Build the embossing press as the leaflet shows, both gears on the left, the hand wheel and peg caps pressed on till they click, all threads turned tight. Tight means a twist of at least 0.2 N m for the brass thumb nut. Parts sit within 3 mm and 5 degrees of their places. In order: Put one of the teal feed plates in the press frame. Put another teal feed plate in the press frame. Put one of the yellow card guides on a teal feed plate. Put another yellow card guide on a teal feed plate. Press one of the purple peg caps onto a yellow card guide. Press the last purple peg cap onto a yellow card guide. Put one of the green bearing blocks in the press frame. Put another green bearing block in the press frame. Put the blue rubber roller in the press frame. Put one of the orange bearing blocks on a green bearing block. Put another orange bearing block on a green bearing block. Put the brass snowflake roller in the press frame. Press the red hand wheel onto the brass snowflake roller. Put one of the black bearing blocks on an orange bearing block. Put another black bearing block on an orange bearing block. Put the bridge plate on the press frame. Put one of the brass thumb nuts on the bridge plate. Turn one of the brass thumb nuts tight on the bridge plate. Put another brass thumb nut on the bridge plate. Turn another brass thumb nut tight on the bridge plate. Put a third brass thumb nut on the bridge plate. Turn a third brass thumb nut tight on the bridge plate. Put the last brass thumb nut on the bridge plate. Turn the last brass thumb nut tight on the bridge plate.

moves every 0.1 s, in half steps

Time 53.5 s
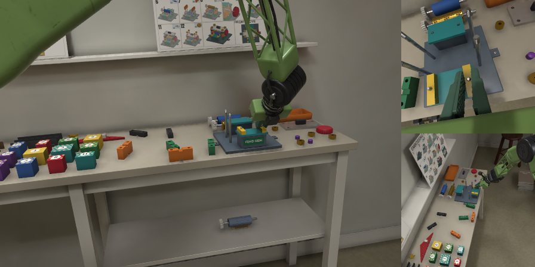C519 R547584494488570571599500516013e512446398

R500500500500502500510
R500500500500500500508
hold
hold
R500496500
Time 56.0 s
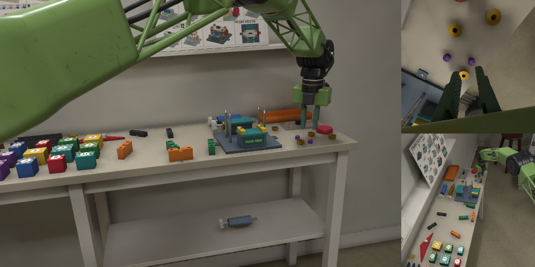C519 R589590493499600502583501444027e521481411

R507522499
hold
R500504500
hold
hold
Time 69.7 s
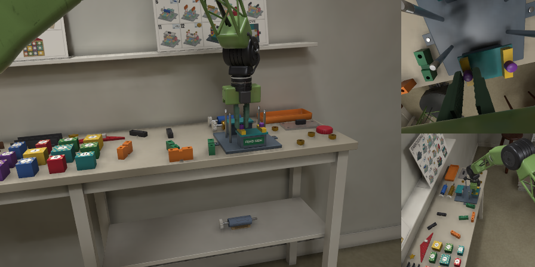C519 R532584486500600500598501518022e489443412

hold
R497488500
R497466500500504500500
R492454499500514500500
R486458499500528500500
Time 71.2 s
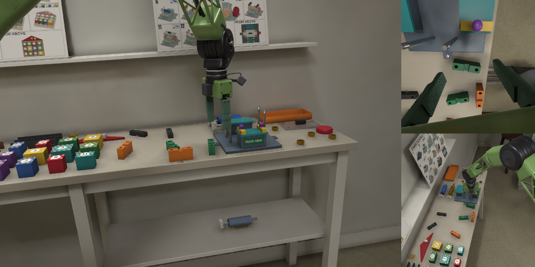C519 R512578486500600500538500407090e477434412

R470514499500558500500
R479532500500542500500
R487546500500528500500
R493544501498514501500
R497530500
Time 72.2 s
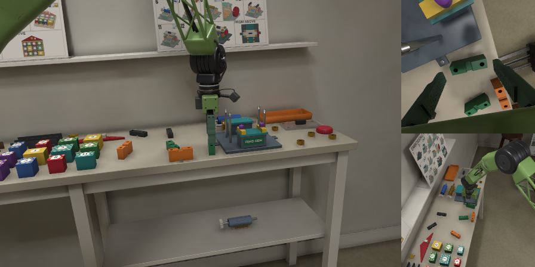C519 R507590486500600500503500400090e476440417

R500538500
R500526500
R500512500502502499500
hold
R499500498500500500500
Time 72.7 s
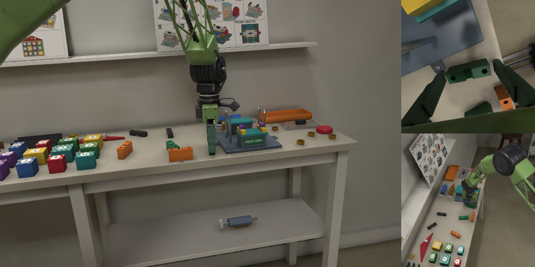C519 R507596486500600500502500400090e477443419

R499500498500500500460
R500500500500500500460
R500500500500500500460
R500500500500500500460
R500500500500500500490
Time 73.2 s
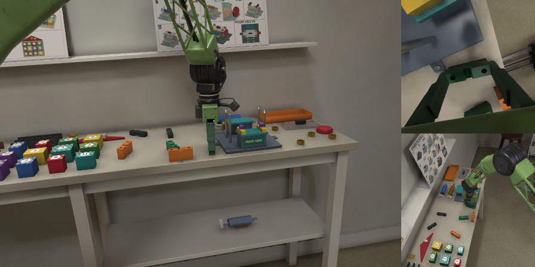C519 R507596486500600500502500400074e477443419

R500500500500500500490
R500500500500500500490
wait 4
R500478500
R500450500
R504416502
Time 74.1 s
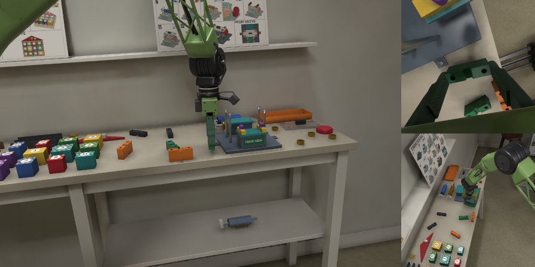C519 R507589486500600500502500400073e476440417

R509398508500498500500
R525396526498492501500
R541408544498488501500
R552434555500486500500
R551456554502486499500
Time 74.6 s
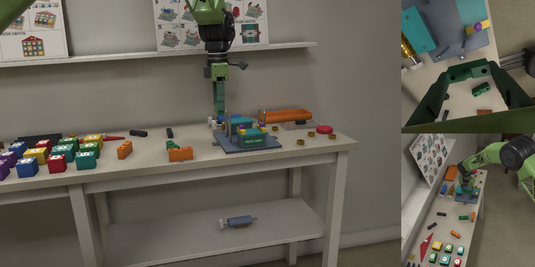C519 R516565495500600500511500401073e476433411

R543478545500488500500
R533494535500490500500
R518510521
R508520509
R501514502
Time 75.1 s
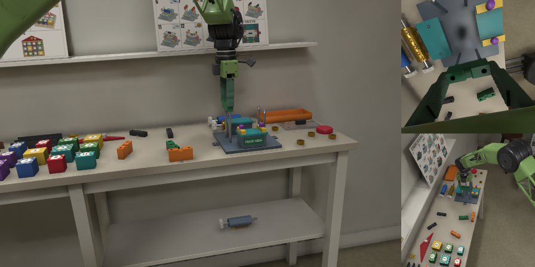C519 R522566502500600500517500401073e479440415

hold
R500500500500498500500
hold
hold
hold
R500502500
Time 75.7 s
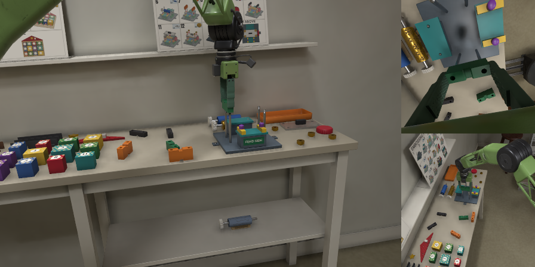C519 R522566502500600500518500402073e480440415

R500506500500502500500
R500508500
R500510500
R500510500
R500510500
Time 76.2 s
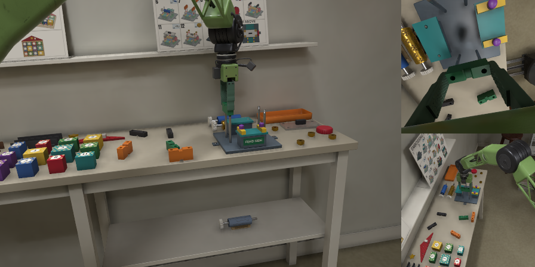C519 R522569502500600500517500401073e480441416

R499508498
R500508500
R500504500
hold
hold
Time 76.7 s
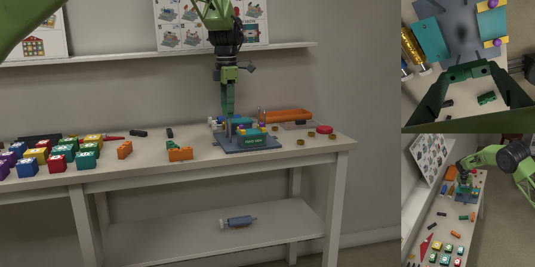C519 R522570502500600500517500401073e480442416

R500500500
R500504500
R500522500
R500544500
R500562500
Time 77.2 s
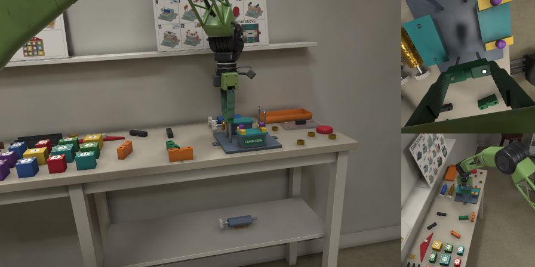C519 R522577502500600500517500401073e481444417

R500568500
R500566500
R500560500
R500546500
R500530500500500500510
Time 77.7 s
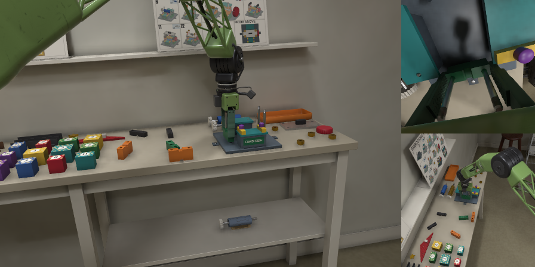C519 R522592502500600500517500401073e483454422

R499516498500500500508
hold
hold
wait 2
R497480500
R490462498500498500504
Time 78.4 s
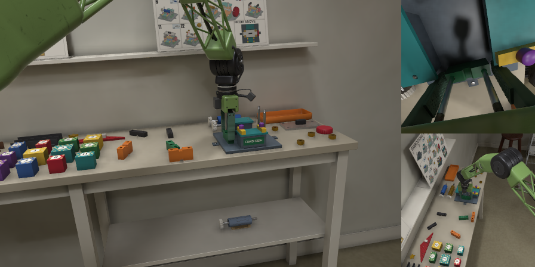C519 R522592502500600500517500401082e483454422

R471462491500494500500
R446478483500490500500
R417486476500486500500
R397488469500482500500
R388492467500482500500
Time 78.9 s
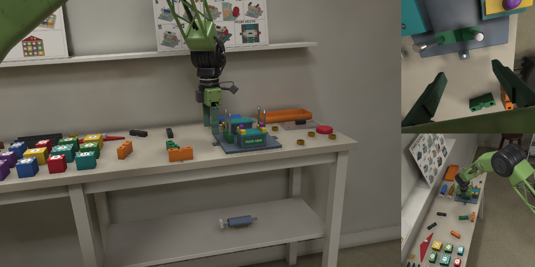C519 R504586496500600500528500404085e472442420

R389494466500482500500
R397494469498482501500
R410494472498484501500
R430504476498488501500
R447514485500492500500
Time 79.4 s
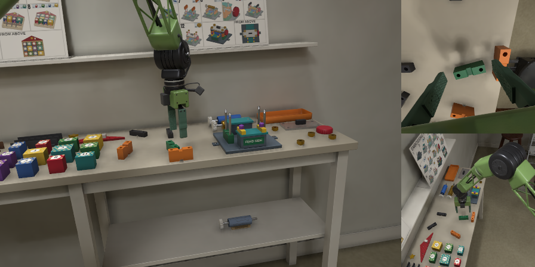C519 R479585488500600500542500409085e457432418

R472522492500494500500
R489522496
R499514498
hold
hold
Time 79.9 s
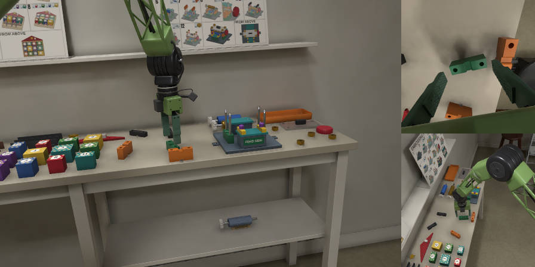C519 R475589487500600500544500410085e455434420

hold
R500518500
R502534499
R503538500500502500500
R502526499
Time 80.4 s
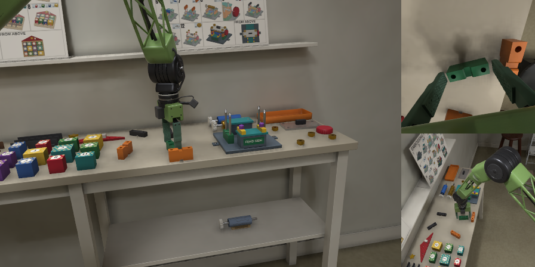C519 R475595487500600500544500410085e456437422

R500512500
hold
hold
R500500500500500500460
R500500500500500500460
R500500500500500500460
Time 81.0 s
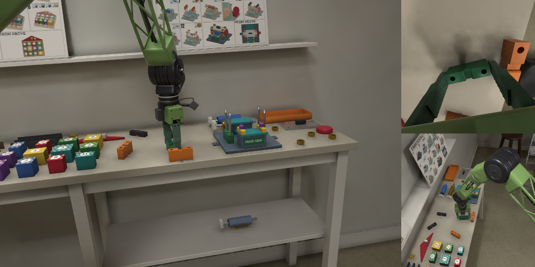C519 R475596487500600500543500410074e456438423

R500500500500500500460
R500500500500500500490
R500500500500500500490
R500500500500500500490
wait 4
R501478502
R504450502
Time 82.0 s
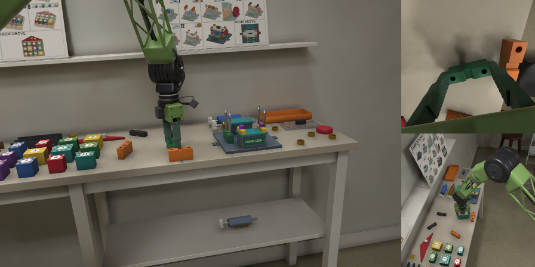C519 R475593487500600500544500410073e456437422

R517420504500502500500
R533406508
R557408514498506501500
R581420520500508500500
R601444526500510500500
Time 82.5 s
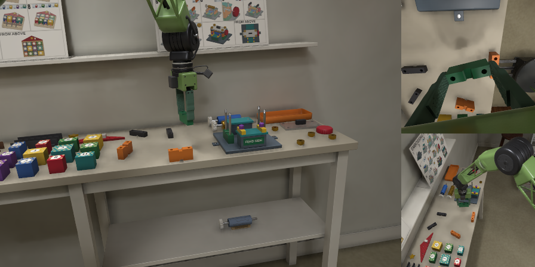C519 R490570491500600500539500408073e461427413

R608462528500512500500
R613474530500512500500
R615476530500512500500
R615478530502512499500
R615480530502512499500
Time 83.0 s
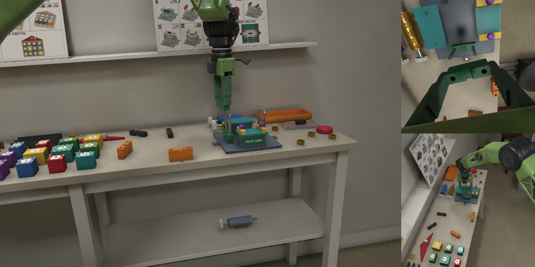C519 R521563499499600500528500404073e477435413

R614478529502512499500
R613480527500510500500
R601486526500510500500
R588494522502510499500
R561514516
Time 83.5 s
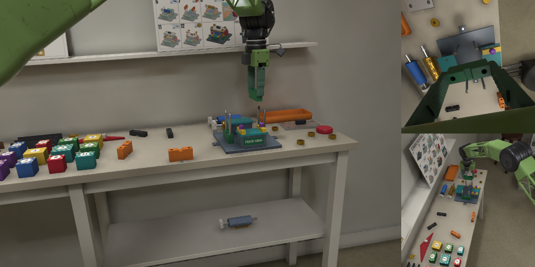C519 R548559506499600500519500402073e493450415

R540534510500504500500
R519538507
R507530502
R500512500
hold
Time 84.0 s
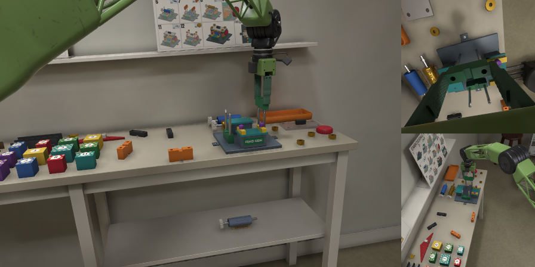C519 R552566507499600500518500402073e497457417

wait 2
R500500500
hold
R500502500
R500506500
R500508500
R500510500
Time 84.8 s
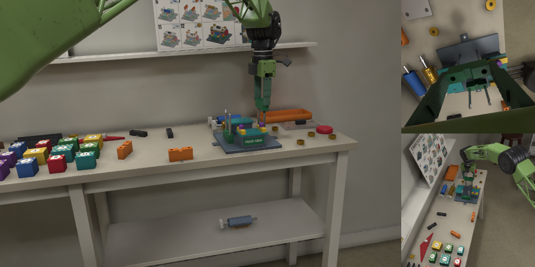C519 R552567507499600500518500402073e497458417

R500510500
R499510498
R499510498
R500510500
hold
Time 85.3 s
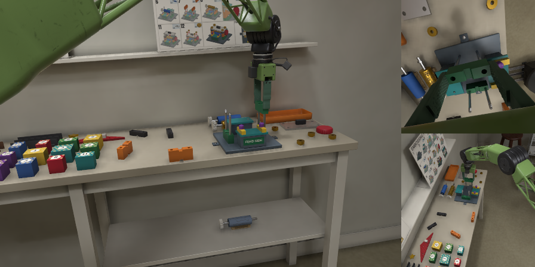C519 R552570507499600500518500402073e497459417

hold
hold
R500522500
R500546500
R500564500
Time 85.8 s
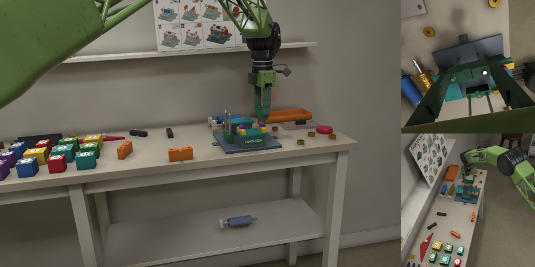C519 R552577507499600500518500402073e498462419

R500566500
R500566500502500499500
R500562500
R500544500
R500530500500500500510
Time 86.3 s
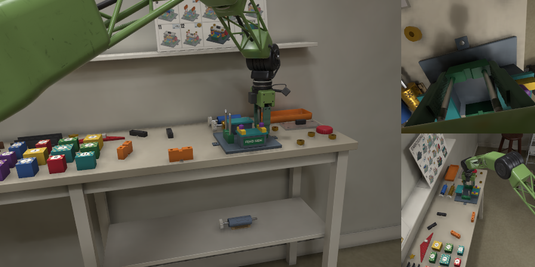C519 R552592507499600500518500402073e500470422

R500514500500500500508
hold
hold
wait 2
R500476500
R500446500
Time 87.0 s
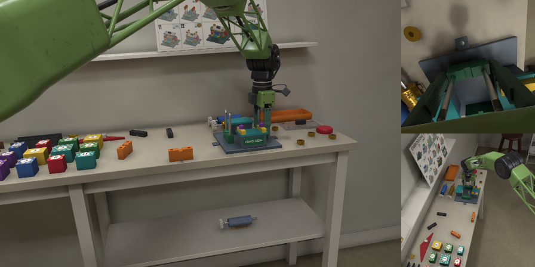C519 R552590507499600500518500402081e500470422

R500412500
R498398501500498500500
R495398507500490500500
R490412513503478500500
R482440526507460499500
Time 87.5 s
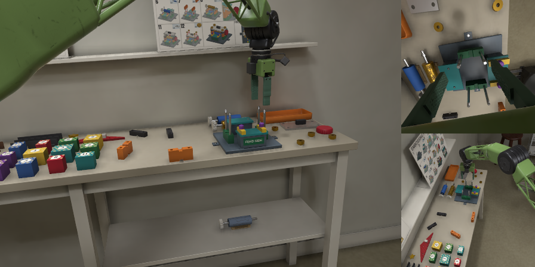C519 R550565509500600502529502404081e496457417

R475466535510444499523
R470492544514432498500
R466510550516426497500
R464514557519426494500
R464514565523428493500
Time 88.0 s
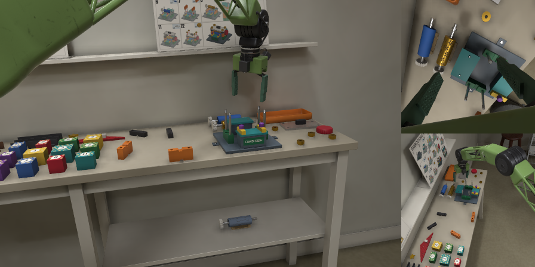C519 R541565523497599516582511443104e492457419

R465512572526434491500
R466512577529438488500
R465512580531440487500
R465512580532442485500
R467516575531448484500
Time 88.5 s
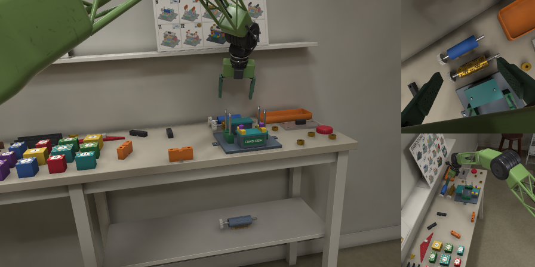C519 R531568544493592539600508501104e488462424

R474530559525460486500
R484550540518474490500
R494564521510488494500
R497562508504496499500
R498548504
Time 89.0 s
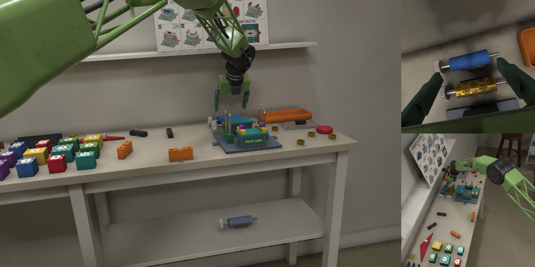C519 R528582551491588547598500518104e488472429

R500528506
hold
hold
R500500500
hold
R500508506
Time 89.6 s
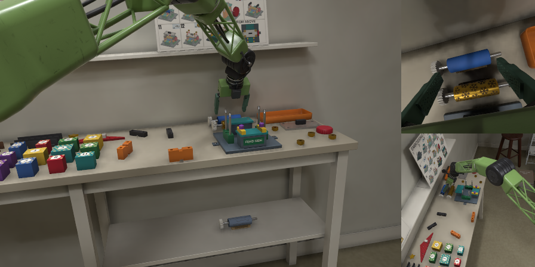C519 R528584552491588548598501518104e488475430

R499526514
R498542523
R497542521
R497528515
hold
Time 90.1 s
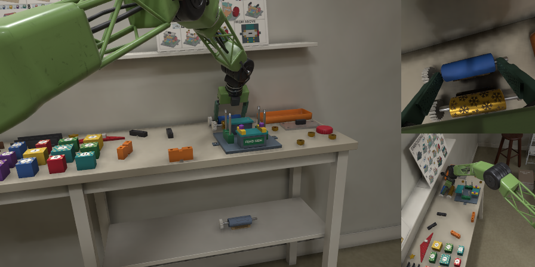C519 R528592556491588547598501518104e488485434

hold
hold
R498500501500500500460
R498500501500500500460
R500500500500500500460
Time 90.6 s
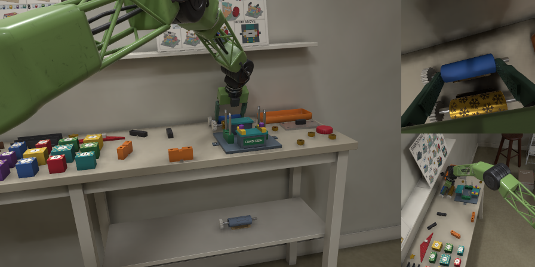C519 R527592557491588547598500518096e488485434

R500500500500500500490
R500500500500500500490
R500500500500500500490
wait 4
R500478494
R502450487
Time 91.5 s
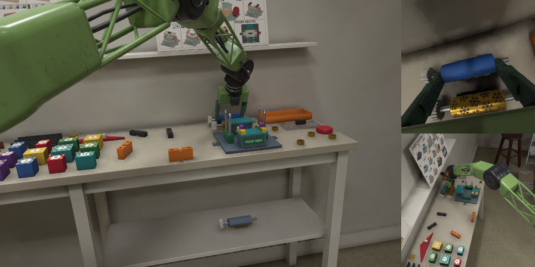C519 R528590556491588547598501518095e488484433

R507416471
R510402450496500498500
R513410420485500497500
R518432395471500496500
R524458377461500494500
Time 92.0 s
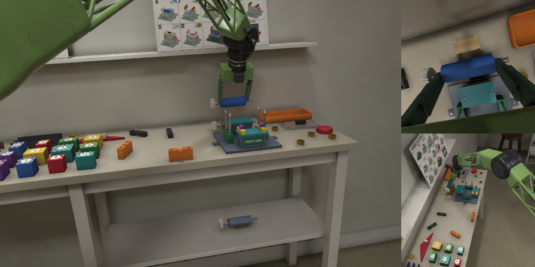C519 R531569536493594535598500518095e488460424

R523470370457500492500
R522474378459500493500
R518474392464500494500
R515484413472500495500
R511502436479500497500
